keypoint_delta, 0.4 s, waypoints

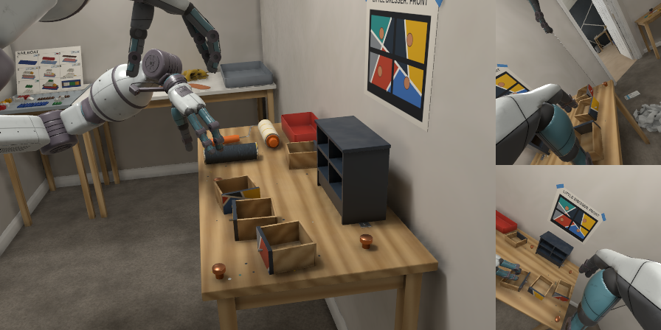R -147 122 803, 0 100 0, 99 0 10, 119, tips 21 -14 152, 30 130 154, 6 130 155. L -150 375 1068, 22 97 -13, -55 23 80, 119, tips 21 14 152, 30 -130 154, 6 -130 154. Base. Camera 536, -3 38 93, 100 7 0

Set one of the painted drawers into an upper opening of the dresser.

R500500500500500500500500500 L558519351588473549481510498 B500500500
